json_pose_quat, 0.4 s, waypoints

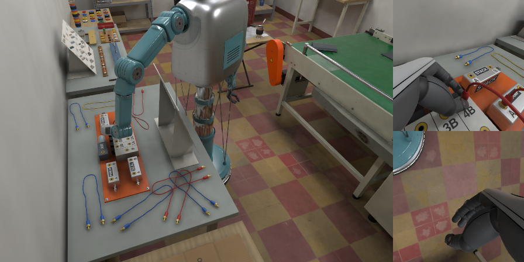R -21 -416 604, -68 -22 -70, 73 -11 -67, 25, tips 15 27 124, 21 67 125, 4 67 126. L 191 556 870, 44 -60 -67, -77 -63 6, 1, tips 12 -35 124, 16 -57 125, 7 -45 63. Base. Camera -775 1130 1795, 44 -60 -67, -80 -60 2
{"right": {"position": [-0.021, -0.416, 0.604], "rotation": [0.172, -0.659, -0.645, 0.347], "gripper": 0.025, "thumb": [0.015, 0.027, 0.124], "index": [0.021, 0.067, 0.125], "middle": [0.004, 0.067, 0.126]}, "left": {"position": [0.191, 0.556, 0.870], "rotation": [0.200, 0.831, -0.379, 0.355], "gripper": 0.001, "thumb": [0.012, -0.035, 0.124], "index": [0.016, -0.057, 0.125], "middle": [0.007, -0.045, 0.063]}, "base": [0.000, 0.000, 0.000]}

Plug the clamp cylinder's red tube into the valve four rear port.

{"right": {"middle": [0.004, 0.067, 0.125]}, "left": {"position": [0.191, 0.556, 0.861], "rotation": [0.201, 0.832, -0.378, 0.353], "gripper": 0.000, "thumb": [0.019, -0.073, 0.105], "index": [0.024, -0.022, 0.105]}}
